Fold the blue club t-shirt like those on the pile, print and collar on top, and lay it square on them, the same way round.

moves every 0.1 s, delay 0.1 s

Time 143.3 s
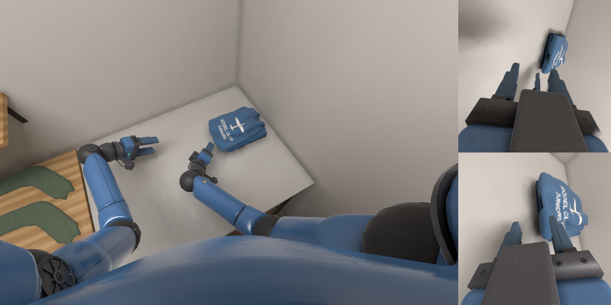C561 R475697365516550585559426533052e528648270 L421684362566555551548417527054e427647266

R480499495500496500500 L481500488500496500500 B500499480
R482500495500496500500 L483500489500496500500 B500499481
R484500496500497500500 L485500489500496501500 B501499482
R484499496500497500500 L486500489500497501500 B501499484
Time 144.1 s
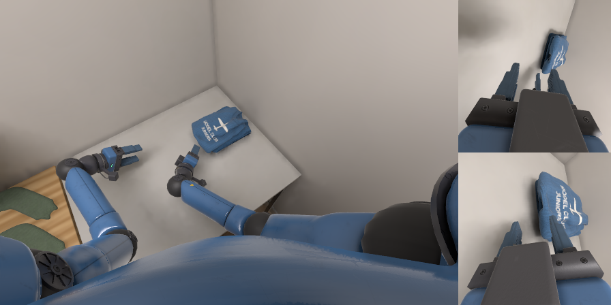C561 R460697362507550586555426539052e521645271 L406685352560556557546417533054e426648260

R492500497500498500500 L492500494 B500499491
R493500497 L494500495500499500500 B500500493
R494500498 L495499496 B500500494
R495499498500499500500 L496500497500499500500 B500500495
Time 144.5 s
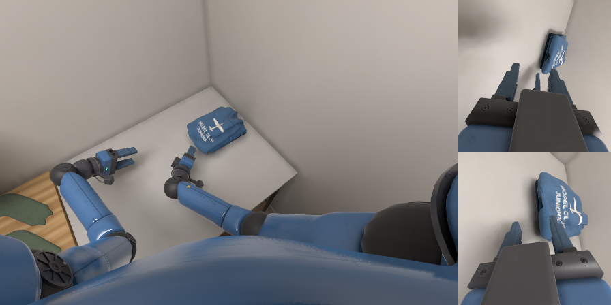C561 R456697360504550586553426540052e519644271 L403684349558555560545417533054e426649259

R497499499 L497500498 B500500497
hold
R500500500
hold
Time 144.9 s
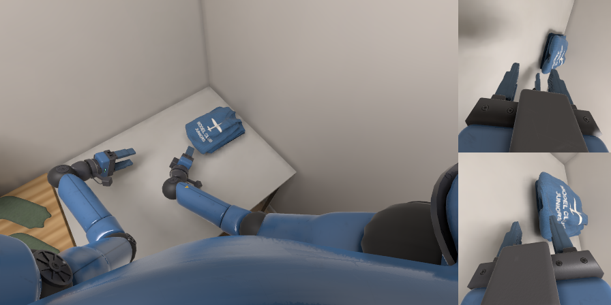C561 R455697360504550586553426541052e519644271 L402684348558555560544417534054e426649258

hold
R501500500500500500503 L506502506
R502501501 L512504512
R503502502 L517506516
R503501502 L519507518
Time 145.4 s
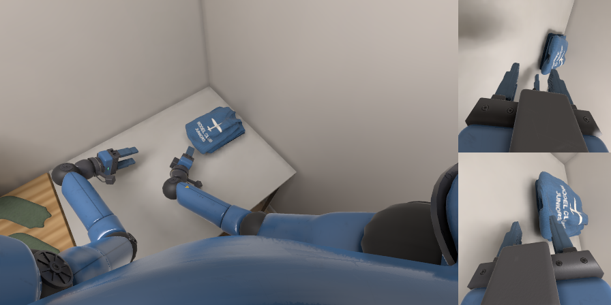C561 R455698360504550586553426541052e519644272 L404685351558555560544417534054e427649259

R503501502 L521508521
R503502502 L522508522
R504502502 L524508523
R504502502 L525509525500500500503
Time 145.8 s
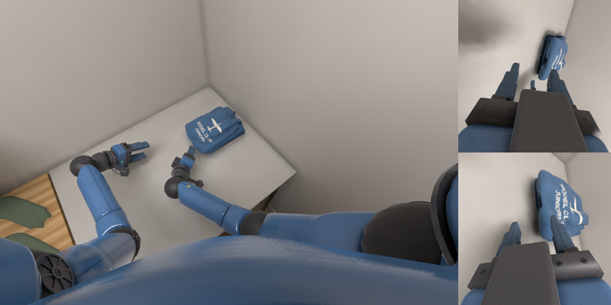C561 R456698361504550586553426541055e520644272 L413689360558555560544417534054e428648262

R504502502 L526509526
R504502502 L526509525500499500500
R504502503 L526510525
R503502502500500500503 L525509525
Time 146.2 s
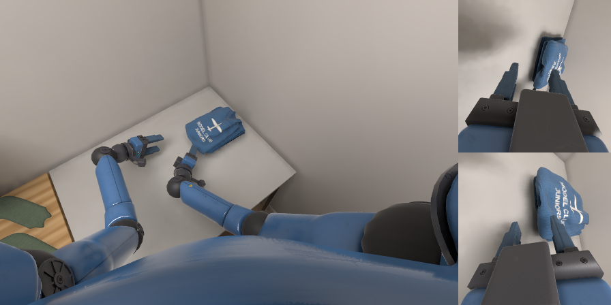C561 R458699362504550586553426541055e521645272 L425693371558555560544417534057e430647268

R503502502 L524509524
R503502502 L523508523
R503501502 L521508520
R503501502 L519507518
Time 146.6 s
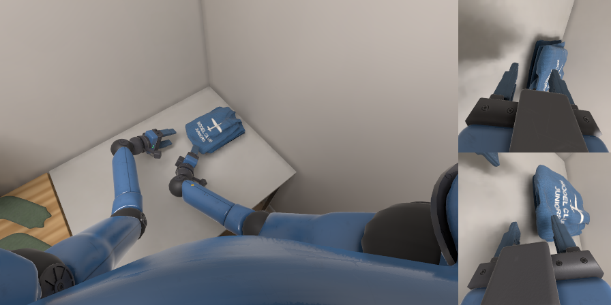C561 R459700363504550586553426541058e521645272 L436697382558555560544417534057e431645275

R503501501 L517505516
R502501501 L514504513
R501500501 L507503507
L502501502
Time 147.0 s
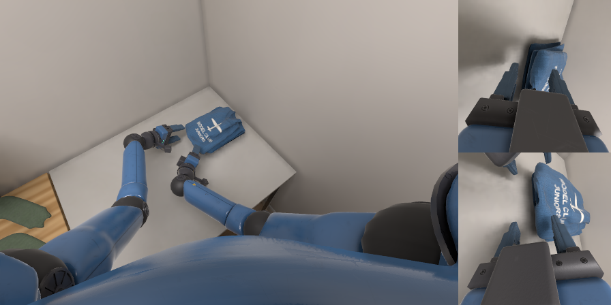C561 R460701364504550586553426541058e522645272 L443700390558555560544417534057e432642282

L500499500
hold
hold
hold
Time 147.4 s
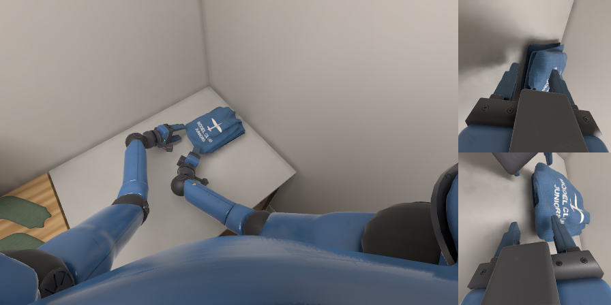C561 R460701364504550586553426541058e522645272 L444700390557555560544417534057e432641283

R503500502 L503500502
R506501504 L506501504500500500503
R508501506 L508502506
R509501507 L509502507
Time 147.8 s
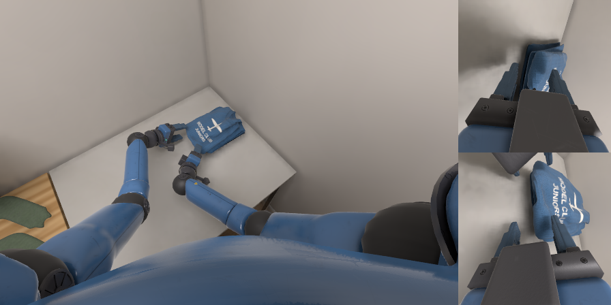C561 R462701365504550586553426541058e523645272 L446701392558555560544417534057e433641284

R510501508 L509501507
R510501507 L509501507
R509501506 L508502506
R507501505500500499492 L507501505500500500491
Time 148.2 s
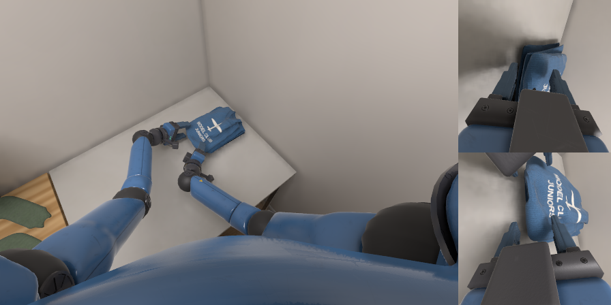C561 R466702368504550586553426541058e525646273 L450702395557555560544417534060e433639287

R504499503 L504499503
R502498501500500500483 L501499501500500500482
R501499501 L501499500
R501499501500500500491 L501499501500500500490
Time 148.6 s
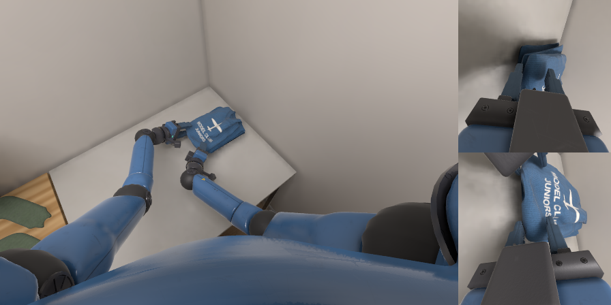C561 R468702370504550586553425541041e526646273 L451702396557555560544417534042e434638289

R502499501 L501499501
R502499501500500500490 L502499501500500500490
L502499500
R501499501500500500490 L501498500500500500491
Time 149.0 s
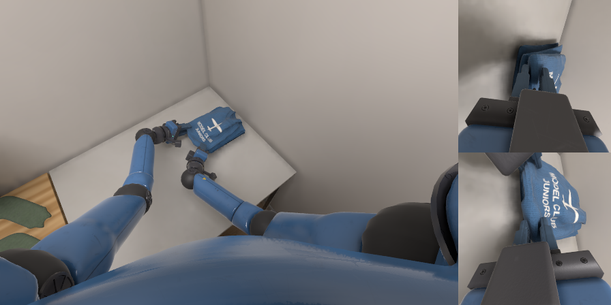C561 R469701370504550586553425541022e526646273 L452702396557556560544417534022e434638289

R502498501500500500490 L501498501
R502498500500500500494 L502499501500500500493
R501499500500500500494 L501499500500500500493
R500499500500500500494 L500499500
